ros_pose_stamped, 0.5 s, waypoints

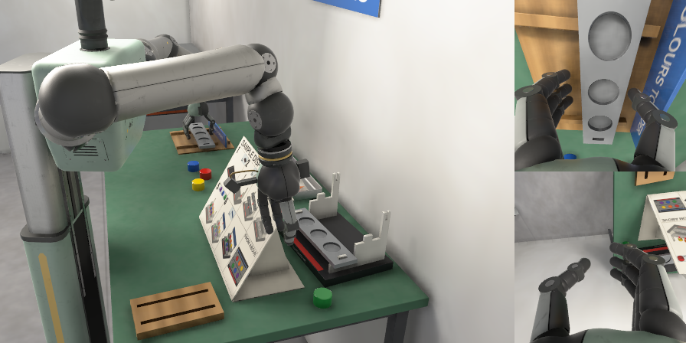R 499 -367 1132, 13 4 -99, -31 95 0, 29, tips 0 -24 145, 23 23 147, 0 22 147, -23 22 147. L 160 859 856, 0 0 -100, 95 32 1, 86, tips 0 53 145, 23 -51 147, 0 -51 147, -23 -51 147. Base. Camera 466 -1142 1617, -2 90 -43, 100 3 1
right_pose: {position: {x: 0.4986, y: -0.3671, z: 1.1322}, orientation: {x: -0.155, y: 0.986, z: 0.010, w: 0.067}}
right_gripper: {position: 0.0287}
right_thumb: {thumb_x: 0.0000, thumb_y: -0.0242, thumb_z: 0.1450}
right_index: {index_x: 0.0230, index_y: 0.0226, index_z: 0.1466}
right_middle: {middle_x: 0.0000, middle_y: 0.0223, middle_z: 0.1466}
right_ring: {ring_x: -0.0230, ring_y: 0.0225, ring_z: 0.1467}
left_pose: {position: {x: 0.1598, y: 0.8586, z: 0.8561}, orientation: {x: 0.584, y: 0.812, z: 0.003, w: 0.001}}
left_gripper: {position: 0.0864}
left_thumb: {thumb_x: 0.0000, thumb_y: 0.0527, thumb_z: 0.1449}
left_index: {index_x: 0.0230, index_y: -0.0514, index_z: 0.1466}
left_middle: {middle_x: 0.0000, middle_y: -0.0514, middle_z: 0.1468}
left_ring: {ring_x: -0.0230, ring_y: -0.0514, ring_z: 0.1469}
base: {forward: 0.0000, left: 0.0000, turn_left: 0.000}

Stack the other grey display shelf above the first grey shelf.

right_pose: {position: {x: 0.4985, y: -0.3670, z: 1.1322}, orientation: {x: -0.154, y: 0.986, z: 0.010, w: 0.067}}
right_gripper: {position: 0.0289}
right_thumb: {thumb_x: 0.0000, thumb_y: -0.0246, thumb_z: 0.1450}
right_index: {index_x: 0.0230, index_y: 0.0228, index_z: 0.1466}
right_middle: {middle_x: 0.0000, middle_y: 0.0222, middle_z: 0.1465}
right_ring: {ring_x: -0.0230, ring_y: 0.0226, ring_z: 0.1466}
left_pose: {position: {x: 0.1636, y: 0.8608, z: 0.8562}, orientation: {x: 0.584, y: 0.812, z: 0.003, w: 0.001}}
left_gripper: {position: 0.0741}
left_thumb: {thumb_x: 0.0000, thumb_y: 0.0482, thumb_z: 0.1450}
left_index: {index_x: 0.0230, index_y: -0.0449, index_z: 0.1465}
left_middle: {middle_x: 0.0000, middle_y: -0.0444, middle_z: 0.1467}
left_ring: {ring_x: -0.0230, ring_y: -0.0450, ring_z: 0.1469}
